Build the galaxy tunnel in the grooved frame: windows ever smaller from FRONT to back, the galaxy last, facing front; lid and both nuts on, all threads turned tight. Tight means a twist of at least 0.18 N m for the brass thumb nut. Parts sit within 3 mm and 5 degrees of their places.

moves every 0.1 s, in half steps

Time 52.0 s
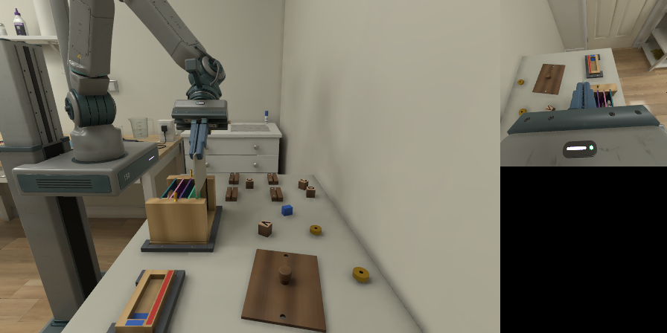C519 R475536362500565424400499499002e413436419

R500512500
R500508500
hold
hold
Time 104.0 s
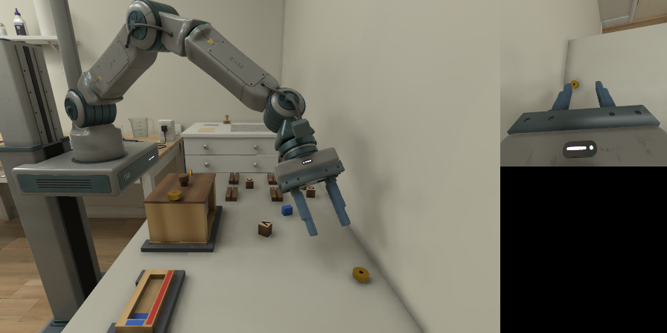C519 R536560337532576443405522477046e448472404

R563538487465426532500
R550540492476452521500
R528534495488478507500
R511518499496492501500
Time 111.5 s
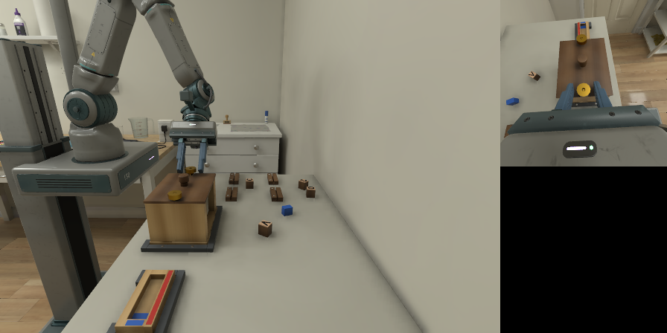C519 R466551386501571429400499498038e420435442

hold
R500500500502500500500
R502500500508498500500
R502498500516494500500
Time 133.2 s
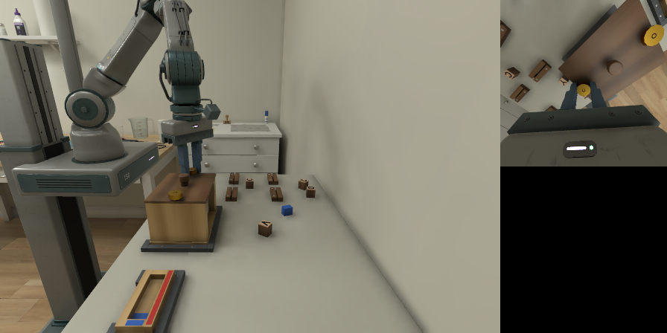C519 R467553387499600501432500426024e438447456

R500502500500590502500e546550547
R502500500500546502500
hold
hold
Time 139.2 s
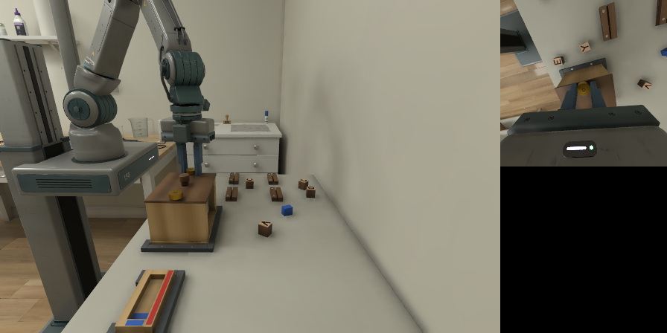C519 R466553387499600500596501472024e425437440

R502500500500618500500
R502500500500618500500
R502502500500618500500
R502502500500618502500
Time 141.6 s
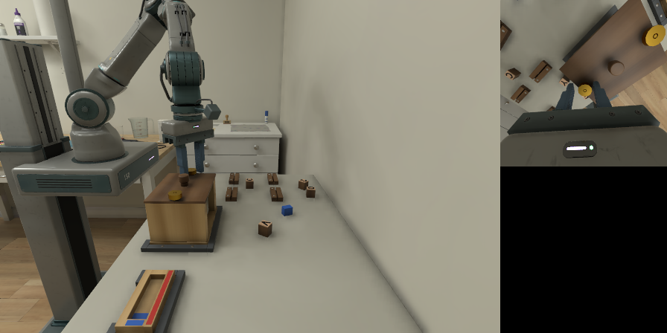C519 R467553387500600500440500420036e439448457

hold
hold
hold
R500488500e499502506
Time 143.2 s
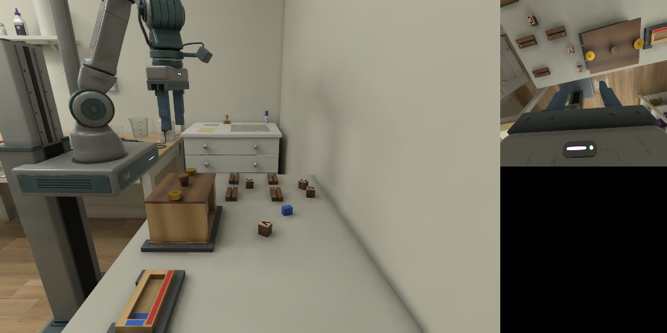C519 R456526394500600500486500401059e409431459

hold
hold
hold
hold
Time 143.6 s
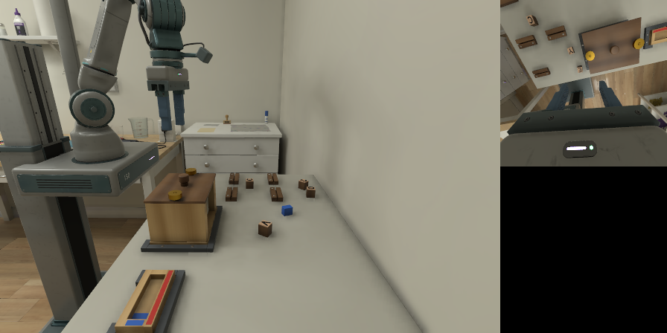C519 R457526394500600500486500401059e409431459

hold
hold
hold
hold
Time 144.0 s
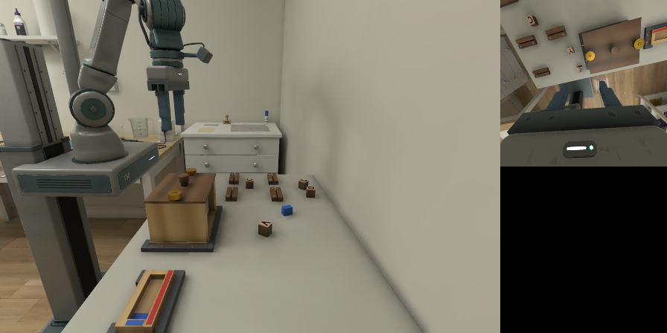C519 R457526394500600500486500401059e409431459

done
